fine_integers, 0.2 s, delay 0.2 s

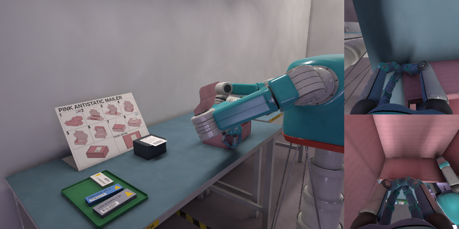R 479 118 889, 1 44 -90, -77 58 27, 0, tips 0 -4 123, 5 0 122, 0 5 124, -6 0 124. L 371 114 820, 7 -3 -100, 68 73 3, 0, tips 0 9 118, 5 0 117, 0 -5 116, -16 0 119. Base. Camera -168 1027 1282, 69 -67 -27, -71 -71 -5
47879,11838,88880,-12149,26078,5937,0,0,-443,12279,528,0,12236,0,494,12399,-557,0,12440,37067,11427,82037,11283,28449,-53,10,0,863,11765,502,0,11685,0,-487,11635,-1556,0,11862,0,0,0

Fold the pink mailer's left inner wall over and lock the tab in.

47961,11832,87532,-12136,26156,5866,0,0,2241,10052,-3086,0,8800,0,-3362,8561,3317,0,8514,37101,11427,82205,11250,28457,-21,0,0,803,11796,438,0,11709,0,-400,11652,-1467,0,11876,-3,0,-1
